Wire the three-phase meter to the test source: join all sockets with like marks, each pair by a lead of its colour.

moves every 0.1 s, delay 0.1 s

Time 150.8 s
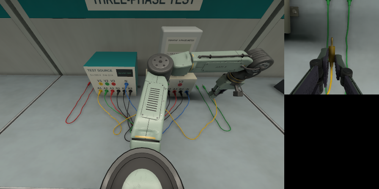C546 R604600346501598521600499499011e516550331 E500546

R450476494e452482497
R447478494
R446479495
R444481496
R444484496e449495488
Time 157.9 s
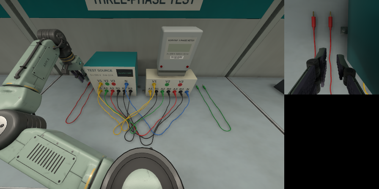C546 R407591376502598520600499497019e416561279 E500546

R502512534
R502509527
R502506518
R501503510
hold
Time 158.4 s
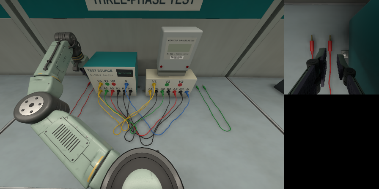C546 R408597392502598520600499497019e423562294 E500546

hold
hold
R500505501
R499512501
R499521501
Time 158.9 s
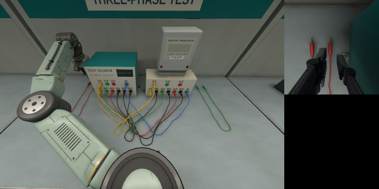C546 R408598393501598521600500497019e423563295 E500546

R498526501
R498527501e496512495
R498525500
R499521500
R500519500
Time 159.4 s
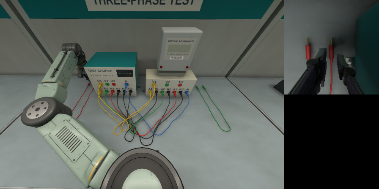C546 R408611393501598521600500497019e422569293 E500546

R500514500
R500509500
R500504500
hold
R500502500500501500481
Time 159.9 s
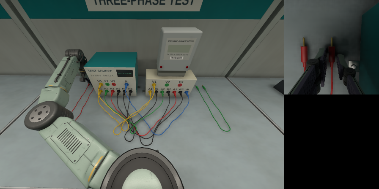C546 R407617394501598521600500497019e421573293 E500546

hold
hold
hold
hold
hold
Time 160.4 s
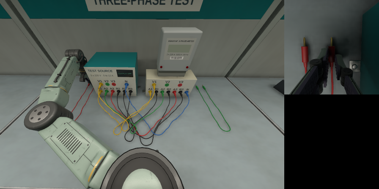C546 R407617393500598521600500496011e421573293 E500546

hold
hold
R502501500
R502495499
R501487497
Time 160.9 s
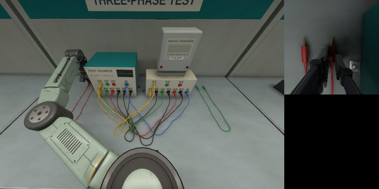C546 R407617393501598521600500496011e421573293 E500546

R500475492
R499466485e496481490
R499462475e492479478
R499464464
R499470456
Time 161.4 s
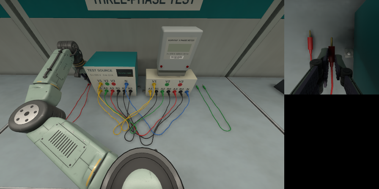C546 R407603387500598521600500496011e419565287 E500546

R499476451
R499478450e487493456
R501478450e490492456
R508479450e493492457
R518483455e496495462
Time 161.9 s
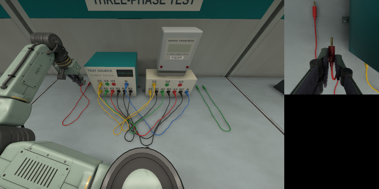C546 R407590362500598522600501496011e411562265 E500546

R532487465e498495471
R544492477499499499500e499497483
R552498488e500497494
R554501495e501497504
R556503499e502495510
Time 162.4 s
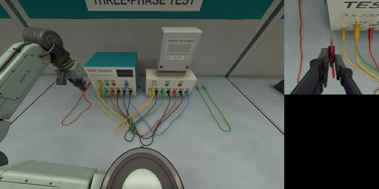C546 R424584346500598522600501498011e410560251 E500546

R554502500e503492513
R550503501
R541504502
R530509507
R518513511
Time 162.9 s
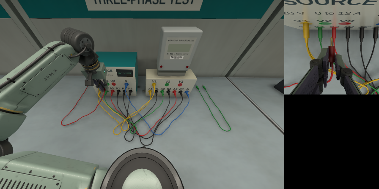C546 R450585346500598521600500498011e411556258 E500546

R508513511
R503510509
R500505505
hold
hold
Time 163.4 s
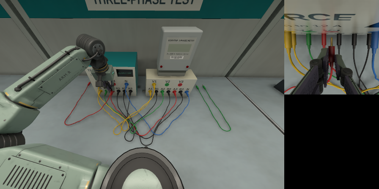C546 R455590350501598521600500497011e412558263 E500546

hold
R500499503
R500498505e502494503
R500499507e502495505
R500500507
R500500508
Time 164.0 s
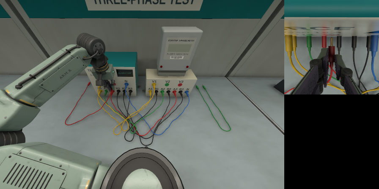C546 R455590352501598521600500497011e412557264 E500546

R500500509
R500500511
R500500513
R500500512
R500500512
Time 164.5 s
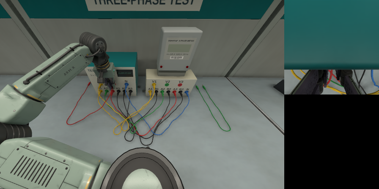C546 R455590356501598519600500497011e413557269 E500546

R500500511
R500500507
R500500504
R500500500
R500500499
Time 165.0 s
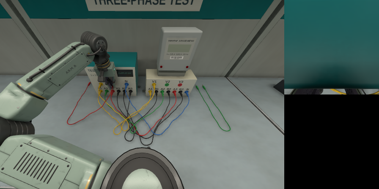C546 R455590357501598519600500497011e414557270 E500546

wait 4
R500499499
hold
hold
R500499499500500500510
R500499499500500500508
